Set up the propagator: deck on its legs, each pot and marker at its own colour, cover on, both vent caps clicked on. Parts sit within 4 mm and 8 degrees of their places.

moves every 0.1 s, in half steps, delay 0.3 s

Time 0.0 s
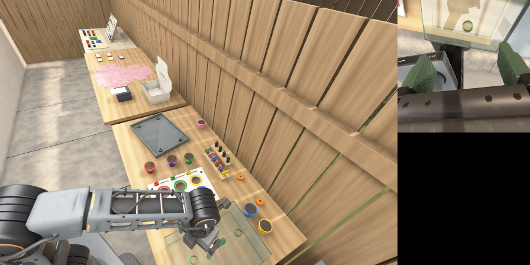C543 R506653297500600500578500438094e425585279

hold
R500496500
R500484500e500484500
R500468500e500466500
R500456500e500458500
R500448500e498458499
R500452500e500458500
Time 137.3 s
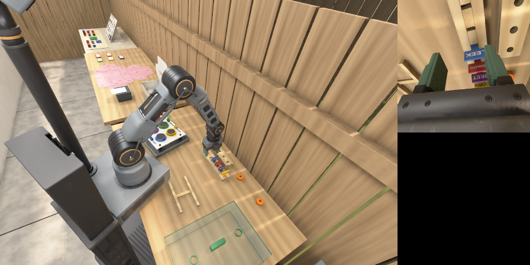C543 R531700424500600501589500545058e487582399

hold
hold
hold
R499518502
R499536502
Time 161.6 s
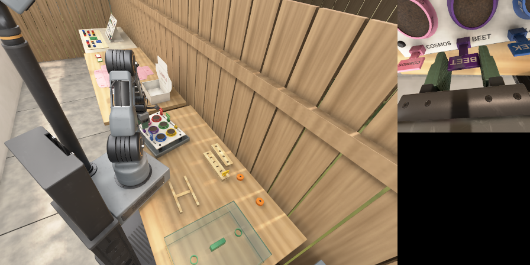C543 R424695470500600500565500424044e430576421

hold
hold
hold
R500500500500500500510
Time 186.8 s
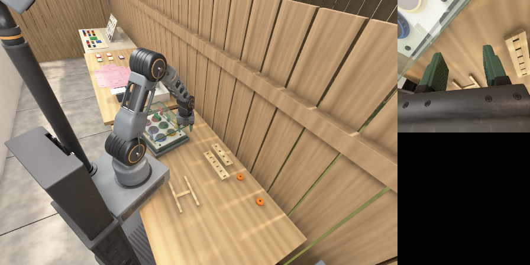C543 R495685448500600501600500505054e462570404

R602536431499540497500
R604536432498540499500
R604536432500538500500
R604536432500538500500
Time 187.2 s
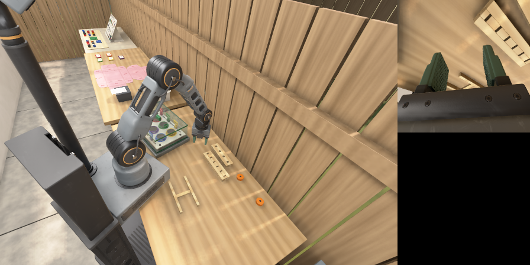C543 R517692434500600501597500475054e476576401

R602536431498540499500
R602536431499540497500
R602536431499538497500
R601534433498538499500
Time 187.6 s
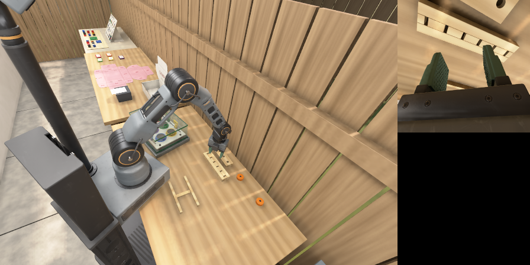C543 R540700419499600500585501447054e491585396

R597534437500536500500
R577528450501530498500
R553520467499520497500
R526510483498510499500
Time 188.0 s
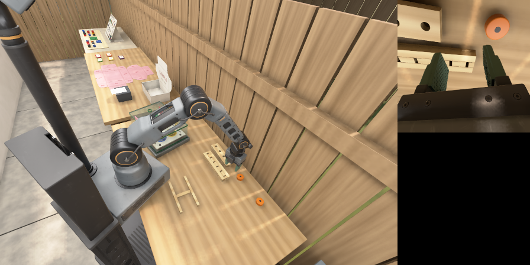C543 R562707405499600501567501426054e503598388

hold
R502500501
hold
R502504501
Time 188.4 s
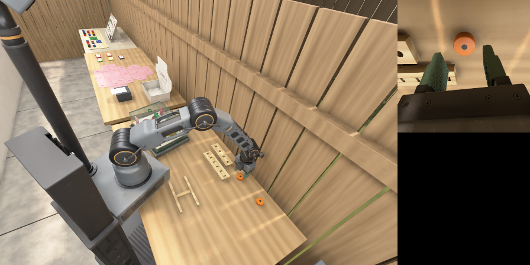C543 R569710400500600500559500419054e507604386

R500522500
R500540500
R500548500
R500542500
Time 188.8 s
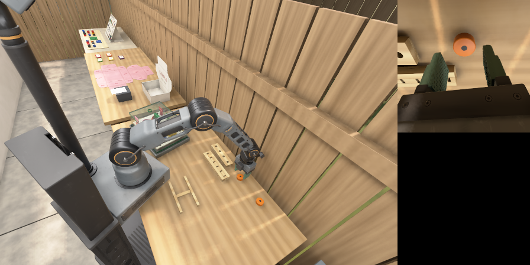C543 R569712400500600500559500419054e507605386

R500524500
R500508500
R500500500
hold
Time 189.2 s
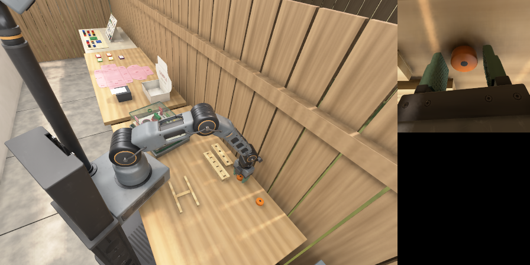C543 R569720400500600500559500419054e510611387

R500500500500500500460
R500500500500500500460
R500500500500500500460
hold
R500500500500500500460
R500500500500500500461
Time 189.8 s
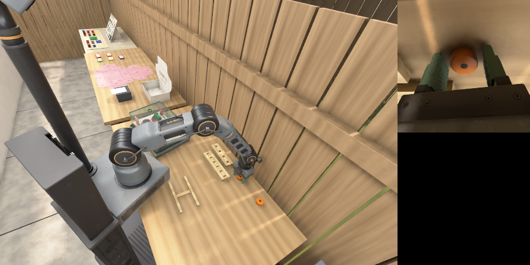C543 R569720400500600500559500419053e510612387

hold
hold
R500496500
R500474500
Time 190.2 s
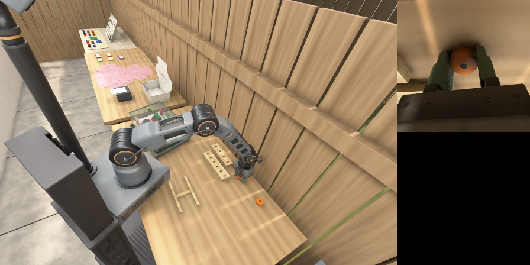C543 R569720400500600500559500419037e510612387

R493452503
R471440520
R446440540
R424444557
R409452566500498500500
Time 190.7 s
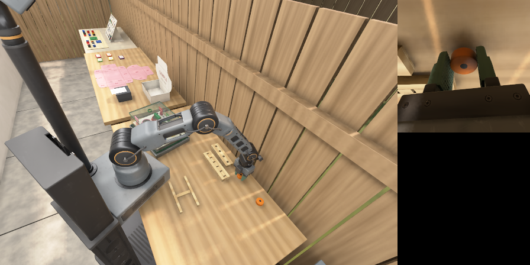C543 R568713401500600500559500419037e506604387

R403460572
R401466576
R399468575501498503500
R399468575
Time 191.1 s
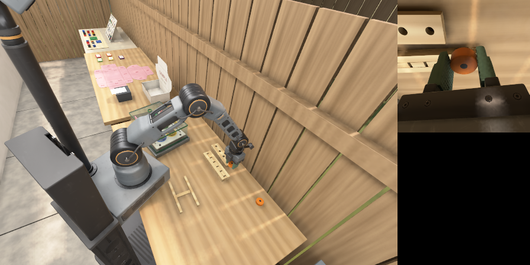C543 R550702413501600500560499420037e494588394

R400468573
R399468575500498500500
R401468576
R401468576502498501500
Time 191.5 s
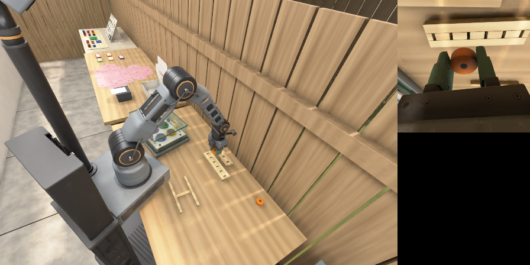C543 R528695429501600500561500420037e481578401

R401468576501498503500
R399468575
R399470575500498500500
R399470575
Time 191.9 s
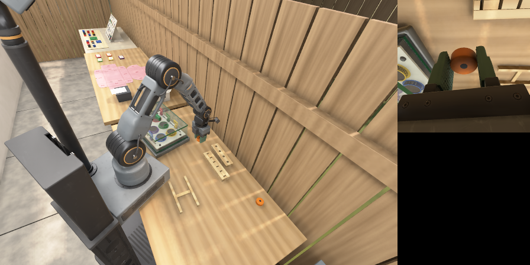C543 R506687445501600500562500421037e467572405

R401468576501498503500
R401468576501498503500
R401468576
R398468576502498501500
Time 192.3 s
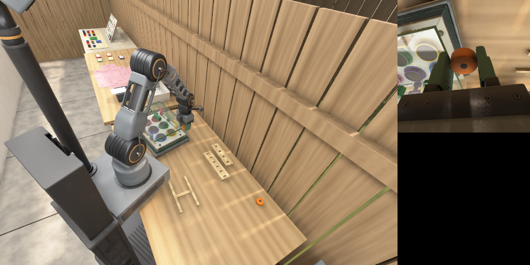C543 R483681460501600500562499422037e455570408

R400470577
R400472577499498502500
R397480578499498502500
R398492576
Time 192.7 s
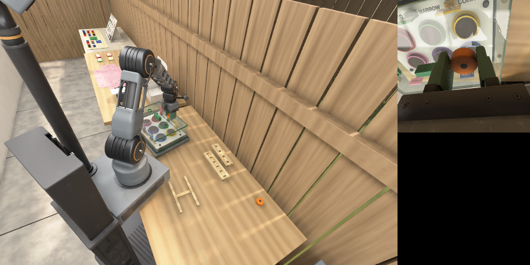C543 R461673476500600501564500423037e445570413

R407516570502498501500
R422538560
R450550540
R477550519
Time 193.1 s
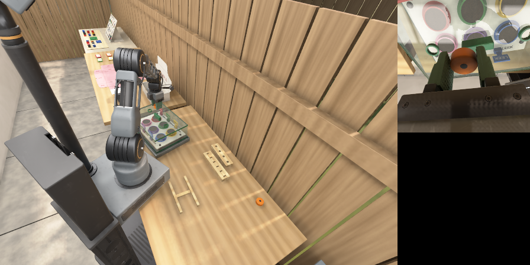C543 R439670492500600500564500423037e437576422

R494532506
R499512502
hold
hold
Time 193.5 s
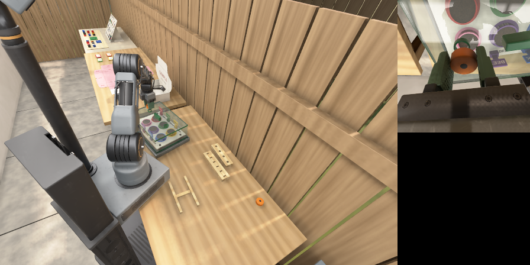C543 R429680499500600500565500424037e433583428

R501510503
R501520503
R499522502
R500520500
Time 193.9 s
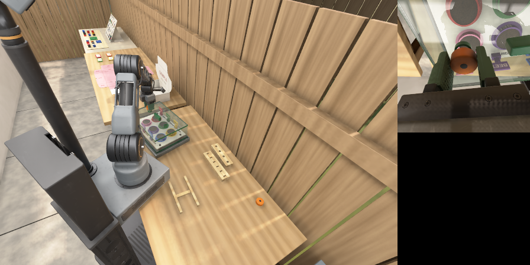C543 R429681499500600501565501424037e433584429

R500520500
R502520501
R500514500
R500512500
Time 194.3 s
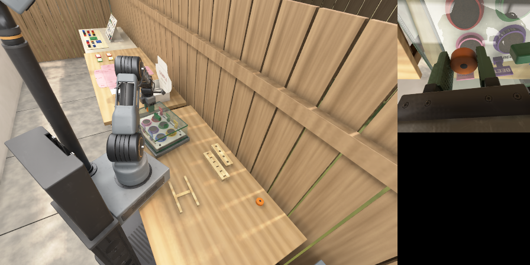C543 R429686499500600500565501424037e433586431

R500508500
R500506500
R500502500
R500498500
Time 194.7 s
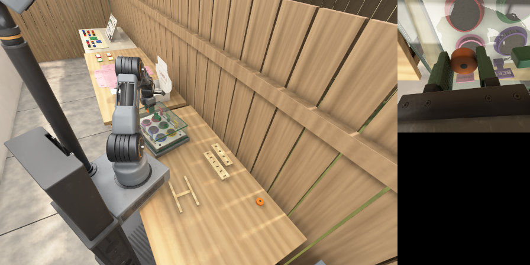C543 R429686499500600501565501424037e433586431

hold
hold
R500498500500500500517
hold
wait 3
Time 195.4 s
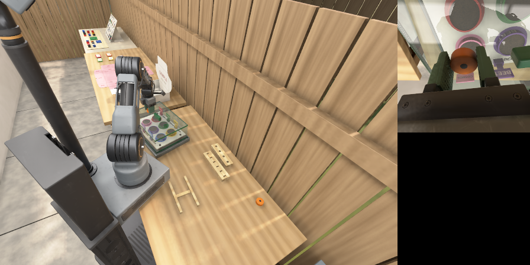C543 R429686499500600501565501424037e433586431

hold
hold
hold
R501484498
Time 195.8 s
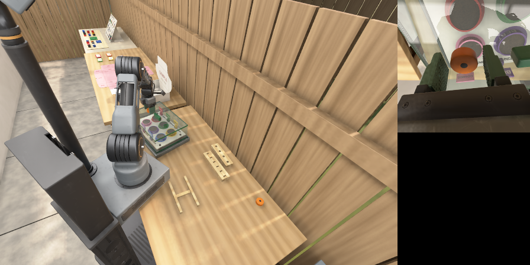C543 R429686499500600501565501424054e433586431

R505456496
R523438481
R549438457
R573454437
R590478421500502500500
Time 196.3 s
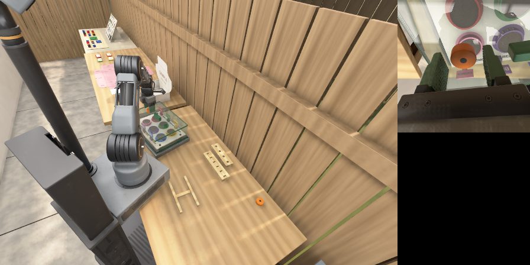C543 R430680498500600501565501424054e434581427

R599500413
R602516412498502499500
R602524412
R602528412
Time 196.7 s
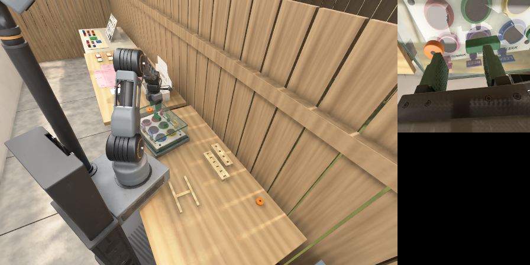C543 R447672484500600501564501423054e442571414

R600528411498502499500
R600528411
R601528414
R602530412
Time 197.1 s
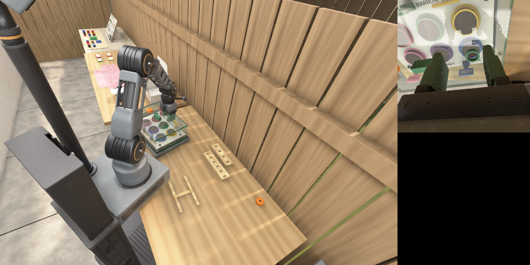C543 R470677465500600501564501423054e451568407

R602530412500502500500
R601530414
R602530412
R602530412498502499500
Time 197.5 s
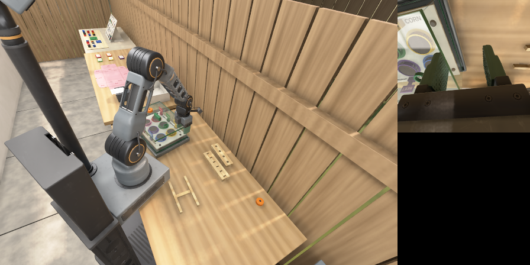C543 R492683447500600501563501422054e462568402

R602530412
R602530412
R602528412499502497500
R604528413
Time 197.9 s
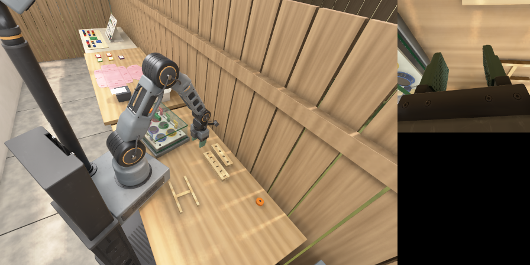C543 R515689428499600501562501421054e475573396

R604530413
R602530412
R602530412498502499500
R602530412
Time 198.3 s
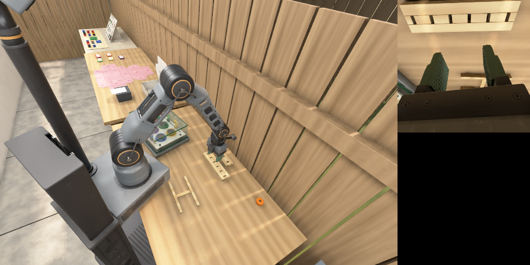C543 R537695409500600501561501421054e489581389

R602530412
R602530412
R602530412498502499500
R601530414
